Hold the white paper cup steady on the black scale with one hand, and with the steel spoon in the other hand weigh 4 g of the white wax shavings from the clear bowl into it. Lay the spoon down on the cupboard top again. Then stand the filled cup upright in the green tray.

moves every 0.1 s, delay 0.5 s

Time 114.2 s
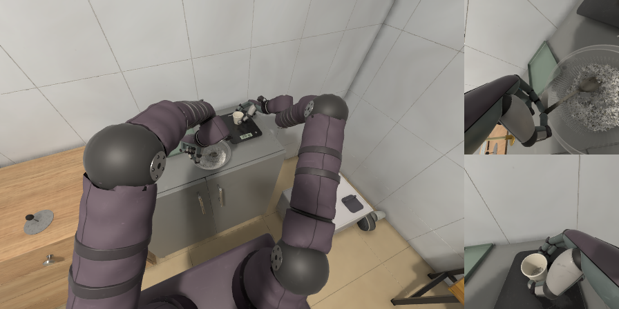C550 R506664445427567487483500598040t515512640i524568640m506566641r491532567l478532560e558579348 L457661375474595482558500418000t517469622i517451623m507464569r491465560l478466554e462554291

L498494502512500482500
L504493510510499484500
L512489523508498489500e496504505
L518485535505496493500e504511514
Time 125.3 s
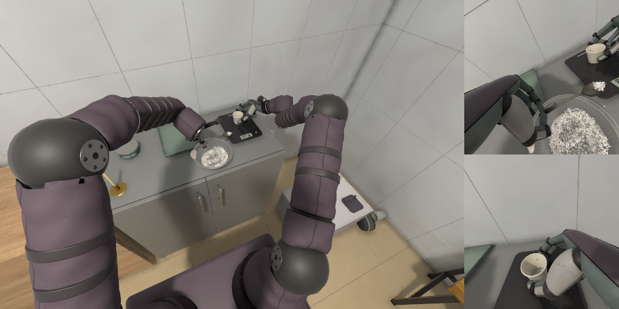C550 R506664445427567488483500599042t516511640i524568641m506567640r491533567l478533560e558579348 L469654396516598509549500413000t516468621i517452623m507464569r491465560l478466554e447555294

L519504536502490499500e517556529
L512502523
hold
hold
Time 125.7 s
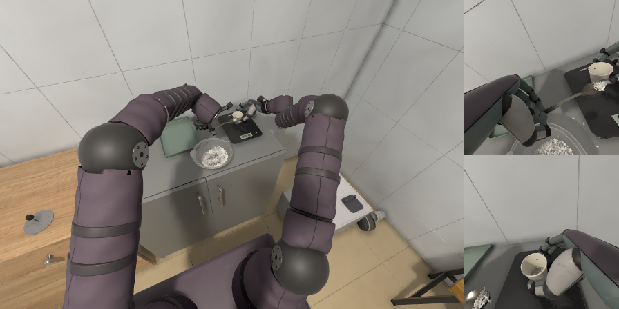C550 R506664445427567488483500599041t515512640i524568641m506567641r491533567l478533560e558579347 L477653413517598512561499421000t516468621i517452623m507464569r491465560l478466554e454569305

L500499500
hold
hold
hold
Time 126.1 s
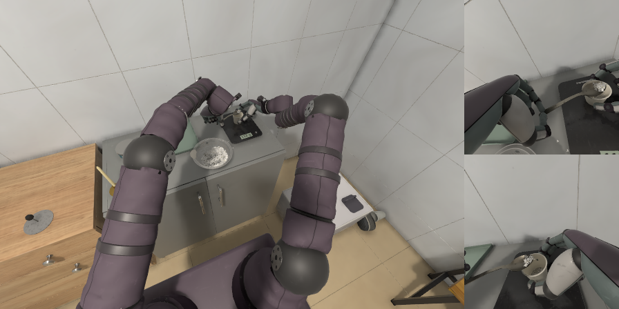C550 R506664445427567488483500599040t515512640i523567641m506567641r491533567l478533560e558579347 L483655424516598514568499427000t516468621i517452623m507464569r491465560l478466554e458583312

hold
L498497500501502502500
L496496503501505506500
L494493506503509510500
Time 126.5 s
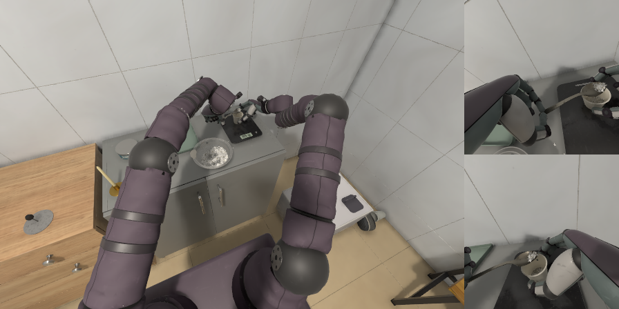C550 R506663445427567488483500599040t515512640i523567641m506567641r491533567l478533560e558579347 L483655425516598515569500428000t516468621i517452623m507464569r491465560l478466554e458583312

L493491509503512514500
L493488511504514517500
L493487512505516519500
L494487513505516519500
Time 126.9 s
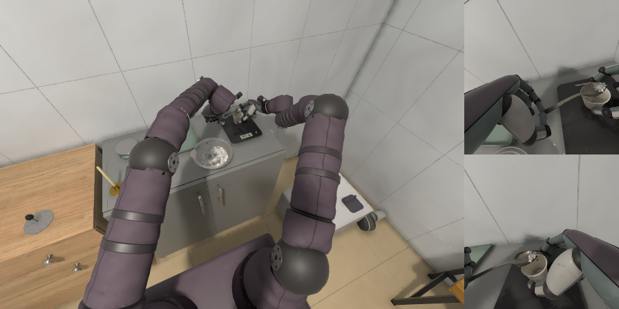C550 R506663445427567488483500599040t515512640i523567641m506567641r491533567l478533560e558579347 L483655425515598515568501427000t516468621i517452623m507464569r491465560l478466554e458583312

L495486513505517519500
L496486513505516519500
Ri500499500 L497485513505517520500
L499485512505516520500
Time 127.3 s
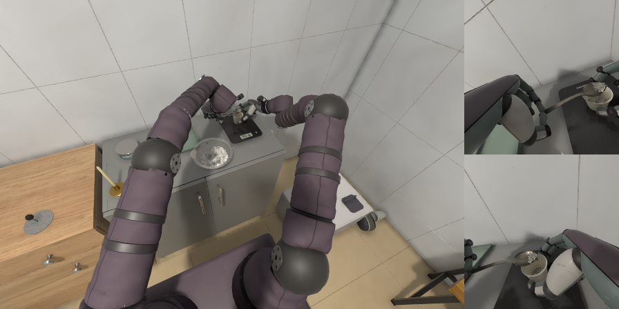C550 R506663445427567488483500599040t515512640i523567641m506567641r491533567l478533560e558579347 L480652428503599517558512419000t516468621i517452623m507464569r491465560l478466554e460584312

L501484512505517519500
L503484512505516519500
L504485512505516519500
L505485512505516519500
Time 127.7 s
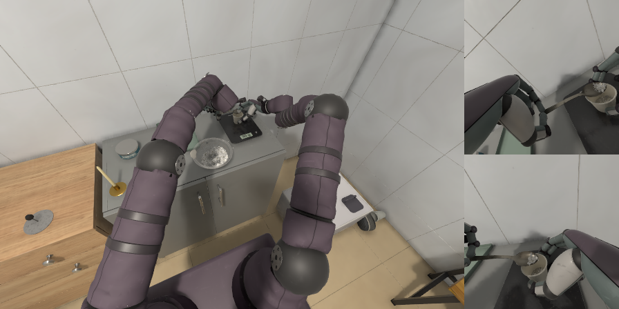C550 R506663445427567488483500599040t515512640i523567641m506567641r491533567l478533560e558579347 L478648433486597522539526412000t516468621i517452623m507464569r491465560l478466554e462585312

L506486511504517519500
L507486510504517519500
L509486510504517519500
L510486509505516519500
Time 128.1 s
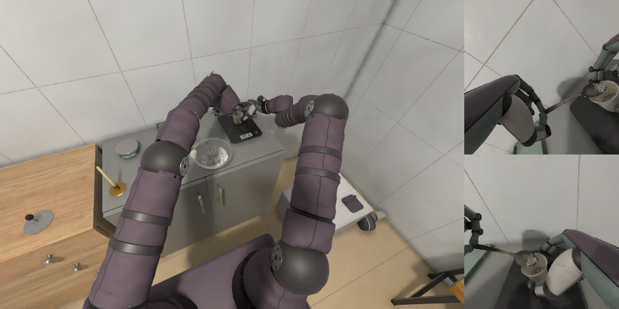C550 R506663445427567488483500599040t515512640i523567641m506567641r491533567l478533560e558579347 L477644438471591531516536408000t516468621i517452623m507464569r491465560l478466554e464586312

L512486508505516519500
L512487507505516519500
L512488506505516518500
L510491505504513515500
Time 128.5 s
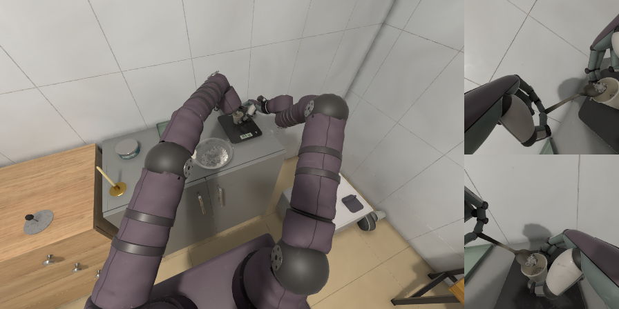C550 R506663445427567488483500599040t515512640i523567641m506567641r491533567l478533560e558579347 L478639442460582540492540409000t516468621i517452623m507464569r491465560l478466554e465586312

L508493503503509511500
L504494499
L499494495500501502500
L492491483498495500500e504482491
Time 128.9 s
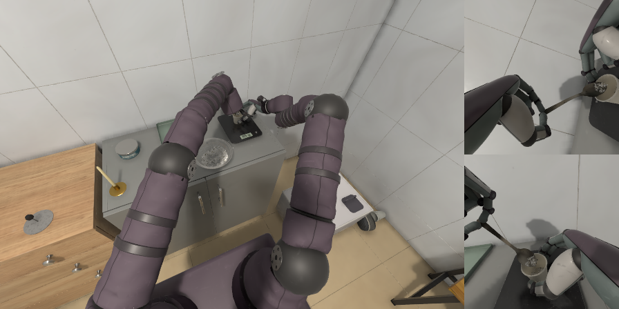C550 R506663445427567488483500599040t515512640i523567641m506567641r491533567l478533560e558579347 L482635446451571551468540414000t516468621i517452623m507464569r491465560l478466554e467586311

L485488470495490499500e504469484
L478489456493485498500e506459477
L472493446492482497500
L468499440491480497500
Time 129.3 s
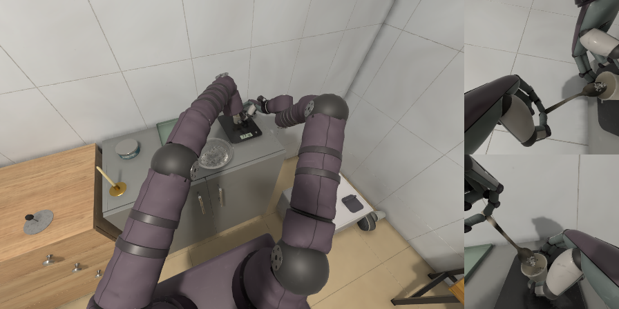C550 R506663445427567488483500599040t515512640i523567641m506567641r491533567l478533560e558579347 L484632448449563558455538419000t516468621i517452623m507464569r491465560l478466554e468585311

Rm500499500 L467502437490479497500
Rt500501500i500499500 L466503436490478498500
Rt500499500i500501500m500501500 L467503435490478498500
Rt500496500i500504500m500504500 L467503435490478498500e495472477
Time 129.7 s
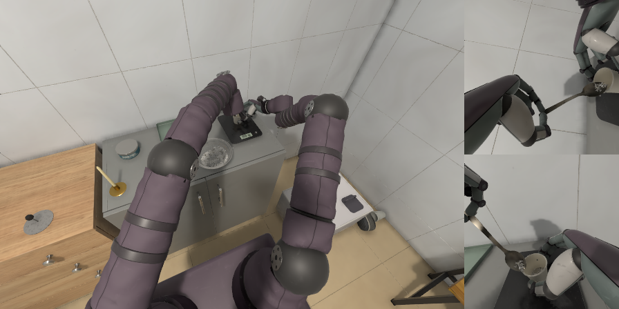C550 R506664445427567487483500599040t515512640i523567641m506567641r491533567l478533560e558579347 L480630439444567550464535413000t516468621i517452623m507464569r491465560l478466554e470574305

Rt500495500i500505500m500506500 L468503435490478497500e493475478
Ri500506500m500506500 L468503435490478497500e492477480
R500498499t500501500m500504500r500499502l500499502 L468504436489478497500e490480482
Rt500502500i500502500 L469509438489478497500
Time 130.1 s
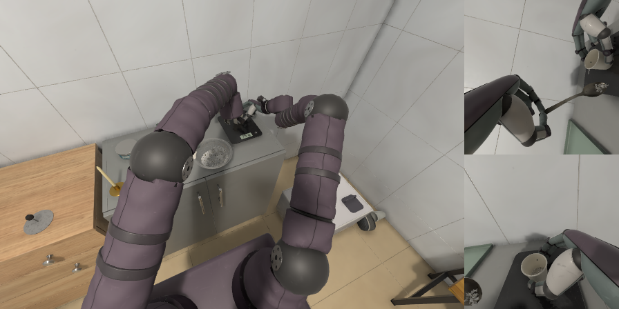C550 R506664445427567487483500599040t515512640i524568641m506567641r491533567l478533560e558579347 L470631419438572531484527405000t516468621i517452623m507464569r491465560l478466554e469562296

Rr500499502l500499502 L471516441489478497500
Rr500500501 L474527446489478497500
R499498499r500500501l500500501 L477536453490479498500
L482539464492482498500
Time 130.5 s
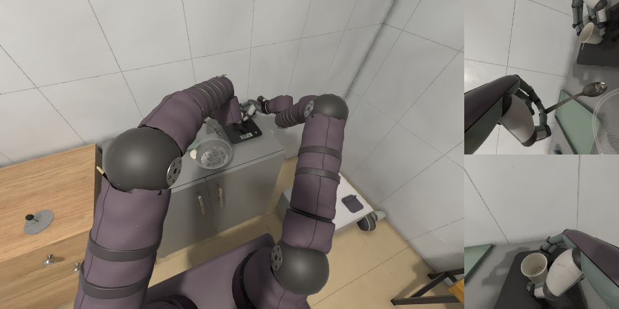C550 R506664445427567487483500599051t515507640i524574641m506573641r491533567l478533560e558579348 L460632399436576510507518402000t516468621i517452623m507464569r491465560l478466554e467554289

L488537475494487499500
L493528485
L497520492
L498512496
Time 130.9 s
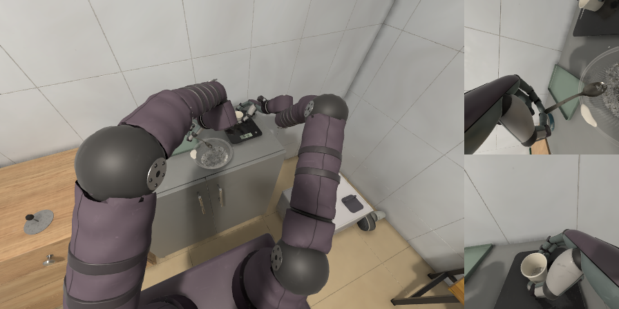C550 R506664445427567488483500599050t515509640i524575641m506574641r491532569l478531562e558579348 L452638380439578487529507405000t516468621i517452623m507464569r491465560l478466554e465551286

hold
hold
L500500499
hold
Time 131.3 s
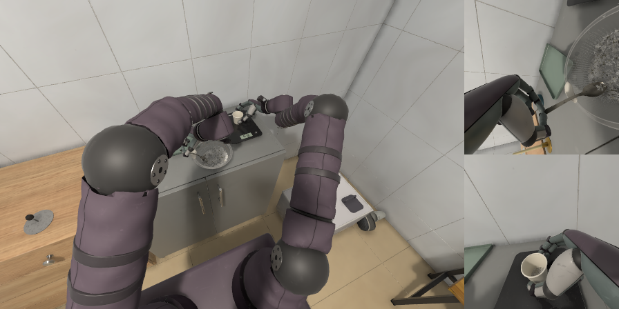C550 R506663445427567488483500599050t515509640i524575641m506574641r491532570l478532563e558579347 L448649372443578474542501409000t516468621i517452623m507464569r491465560l478466554e465554290

hold
hold
hold
hold
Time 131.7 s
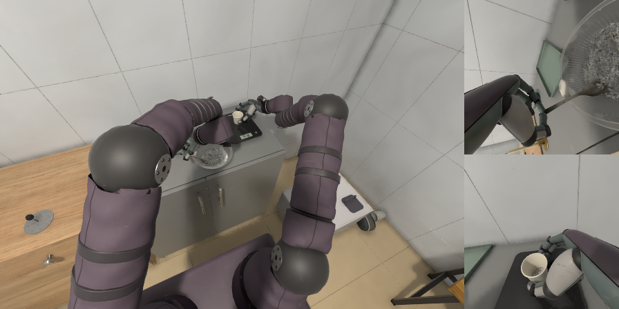C550 R506663445427567488483500599050t515509640i524575641m506574641r491532570l478532563e558579347 L448651372443578474542500409000t516468621i517452623m507464569r491465560l478466554e465555290

hold
hold
hold
hold
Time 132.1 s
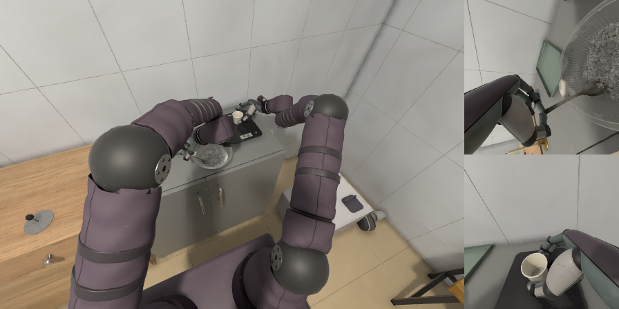C550 R506663445427567488483500599050t515509640i524575641m506574641r491532570l478532563e558579348 L448651372443578474542500409000t516468621i517452623m507464569r491465560l478466554e465555290

L500500498
hold
hold
hold
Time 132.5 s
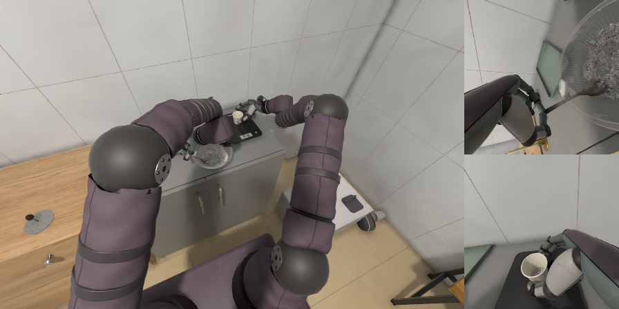C550 R506663445427567488483500599050t515509640i524575641m506574641r491532570l478532563e558579348 L448651372443578474542500409000t516468621i517452623m507464569r491465560l478466554e465555290

hold
L499499499
Rt500504500i500495500m500495500
Ri500494500 L501501499501500498500e502501500
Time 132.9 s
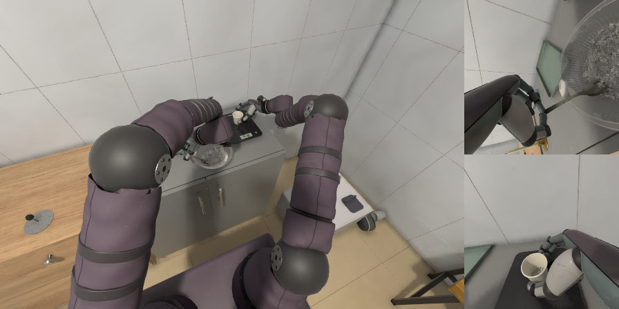C550 R506663445427567488483500599050t515509640i524575641m506574641r491532570l478532563e558579348 L448651372443578474542500409000t516468621i517452623m507464569r491465560l478466554e465555290

Rt500504500i500494500m500495500 L503504500502500495500e499499500
R500498499t500498500i500499500m500495500 L507508501504499491500e495498499
R499498500m500495500 L509511502506499487500e490497500
R499498500t500500499i500498499m500499499 L511514503507499484500e488497500
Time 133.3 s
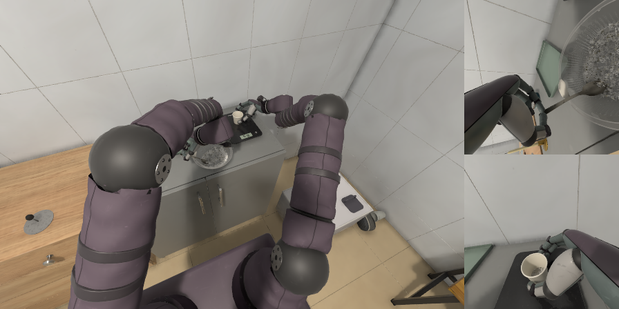C550 R506663445427567488483500599050t515509640i524575641m506574641r491532570l478532563e558579348 L448651372443578474542500409000t516468621i517452623m507464569r491465560l478466554e465555290

Rt500503499r500500499l500500499 L512515504508500483500
Ri500497499m500500499r500500498l500500498 L514515505507500485500
Rt500503500 L515513505506500487500
Rm500499500r500501498 L516509505505500490500
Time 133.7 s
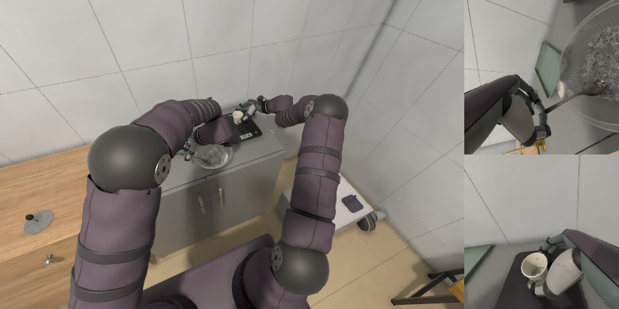C550 R506663445427567488483500599044t515510640i524570641m506568641r491532570l478532563e558579348 L450653372448582476542500409000t516468621i517452623m507464569r491465560l478466554e464554290

Rl500501499 L514506504504500492500
L511503503504500491500
L507502501506500487500
L504499500508500483500
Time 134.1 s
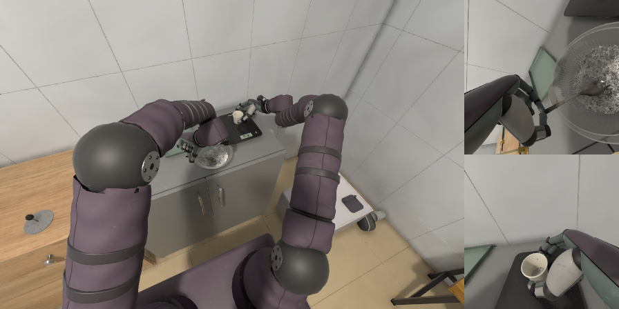C550 R506663446427567488483500599042t515511639i524568640m506568640r491532569l478532561e557579348 L454658374462591482543500410000t516468621i517452623m507464569r491465560l478466554e461553290

L502497499510500479500
L500494499510500477500
R500500499 L497492498511500477500e468486485
L497492500510499478500t501497499i501504499r500499499e471489487
